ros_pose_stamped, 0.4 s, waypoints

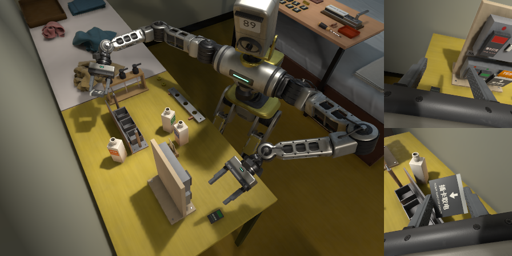R 495 -508 211, 74 43 -51, 61 -75 25, 57. L 546 198 195, 85 -30 -43, -35 -94 -4, 76. Base. Camera 877 344 995, -48 -38 -79, -62 78 0
right_pose: {position: {x: 0.4948, y: -0.5080, z: 0.2110}, orientation: {x: -0.797, y: -0.348, z: -0.490, w: 0.057}}
right_gripper: {position: 0.0571}
left_pose: {position: {x: 0.5457, y: 0.1981, z: 0.1954}, orientation: {x: 0.830, y: -0.160, z: 0.528, w: 0.080}}
left_gripper: {position: 0.0761}
base: {forward: 0.0000, left: 0.0000, turn_left: 0.000}

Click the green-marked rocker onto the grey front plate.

right_pose: {position: {x: 0.4941, y: -0.4014, z: 0.2332}, orientation: {x: -0.651, y: -0.445, z: -0.613, w: -0.046}}
right_gripper: {position: 0.0471}
left_pose: {position: {x: 0.5420, y: 0.1697, z: 0.1798}, orientation: {x: 0.892, y: -0.271, z: 0.361, w: -0.009}}
left_gripper: {position: 0.0865}
